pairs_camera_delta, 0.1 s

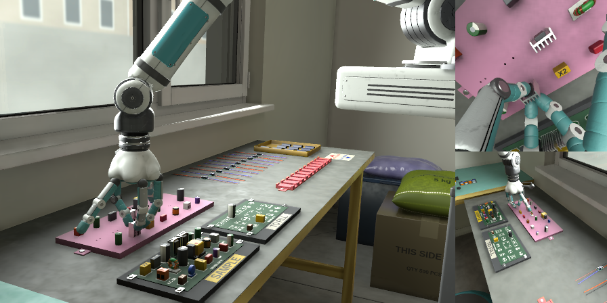R -186 141 933, -2 98 19, 90 10 -42, 12, tips 0 -15 147, 112 -37 130, 8 11 147, -8 11 147, -113 -37 129. Camera 348, 3 -98 -18

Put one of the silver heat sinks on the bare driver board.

position x=+0 y=+0 z=+0 grip=-12 thumb thumb_x=+0 thumb_y=+15 thumb_z=-8 index index_x=-6 index_y=+2 index_z=+5 middle middle_x=-6 middle_y=-9 middle_z=-7 ring ring_x=+6 ring_y=-9 ring_z=-7 little little_x=+6 little_y=+2 little_z=+5
